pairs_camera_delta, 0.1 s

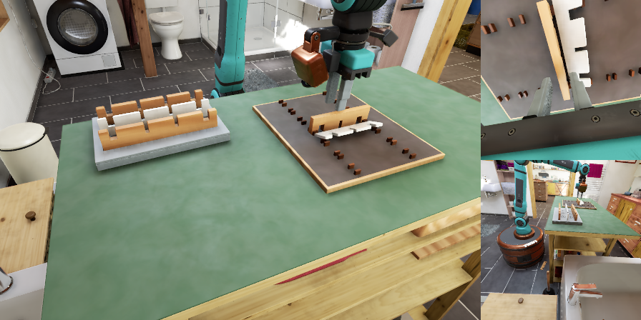R 210 -130 668, 0 79 61, 36 57 -73, 28. Base. Camera 1253, 0 -79 -62

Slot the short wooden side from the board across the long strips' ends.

position x=+0 y=+20 z=+15 rotation rx=+0.0 ry=+0.1 rz=+0.1
